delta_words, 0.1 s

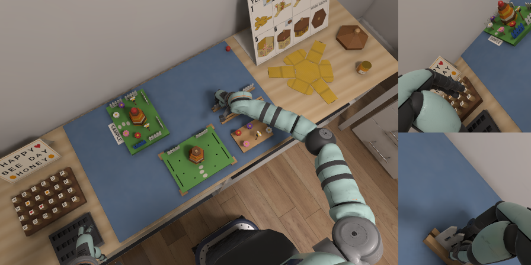R 87 1059 487, 0 100 0, -52 0 85, 0, tips 13 33 106, 20 45 106, 6 46 106. L -293 847 -46, 0 100 0, 53 0 -85, 81, tips 13 10 103, 18 -89 104, 3 -89 105. Base. Camera 1098, 0 95 32, 100 0 0

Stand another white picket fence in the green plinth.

R left 4 up 34 near 4 ccw 2 close 1t501509496i499496498m500497498 L right 0
